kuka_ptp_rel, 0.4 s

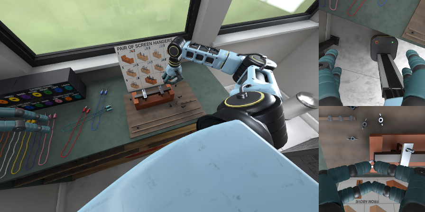R joints 42 72 -47 103 77 -90 -45, 441 -382 142, 0 0 -100, 32 95 0, 2, tips 19 -8 108, 19 10 109, -19 5 108, -19 -6 107. L joints 134 58 -105 121 -59 98 -28, 361 198 379, 0 0 -100, 0 -100 0, 112, tips 19 66 131, 19 -66 131, -19 -66 131, -19 66 131. Torso joints 745. Base. Head -36 58. Camera 108 -42 630, 42 -31 -85, -59 -81 0

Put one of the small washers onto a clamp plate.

R: PTP_REL {A1 5.02, A2 -10.32, A3 -1.85, A4 -6.72, A5 -4.53, A6 -3.79, A7 1.47}
R: GRIP(0.1)
L: PTP_REL {A1 0.10, A2 0.01, A3 0.06, A4 0.18, A5 0.09, A6 0.01, A7 0.18}
